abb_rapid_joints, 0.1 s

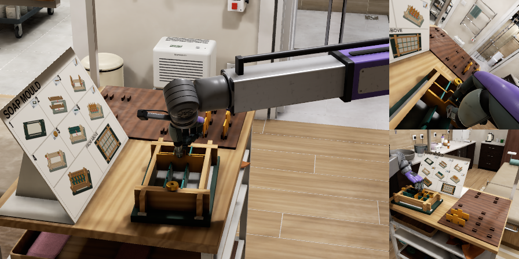R joints -10 88 240 -37 -102 108, 752 1 97, -1 -5 -100, -20 -98 5, 0, tips 16 42 121, 21 57 121, 4 57 122, -8 31 78, -18 32 70. Torso joints 699. Base. Camera 880 1364 851, -11 -89 -45, -99 11 1
MoveAbsJ [-9.6,87.9,240.2,-37.4,-101.6,108.0], vmax, fine, tool0;
g_MoveTo 0.1;
Set_thumb [15.8,42.3,121.0];
Set_index [21.4,57.4,121.3];
Set_middle [4.5,57.4,121.9];
Set_ring [-8.4,31.1,78.4];
Set_little [-18.3,32.1,70.4];
Set_torso [698.7];
Set_base [0.0,0.0,0.0];

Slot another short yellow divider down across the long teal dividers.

MoveAbsJ [-9.9,87.1,241.7,-38.4,-101.2,108.7], vmax, fine, tool0;
g_MoveTo 0.4;
Set_thumb [16.1,50.6,117.5];
Set_index [21.3,54.0,120.2];
Set_middle [3.9,53.7,119.9];
Set_ring [-9.3,31.0,78.1];
Set_little [-18.1,32.2,71.0];
